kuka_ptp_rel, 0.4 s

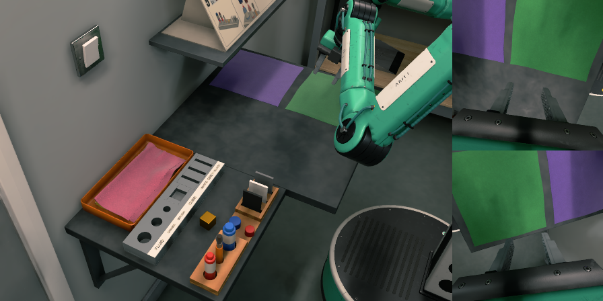R joints 10 28 -38 123 18 -101 -43, 436 -168 159, 25 0 -97, 97 0 25, 50. L joints 25 18 -61 115 19 -103 -25, 434 24 162, 26 0 -97, -97 1 -26, 50. Torso joints 846. Base. Camera 156 1173 947, 33 -64 -69, -88 -48 2

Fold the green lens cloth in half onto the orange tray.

SET_base({forward -2.1, left -16.1, turn_left 0.01})
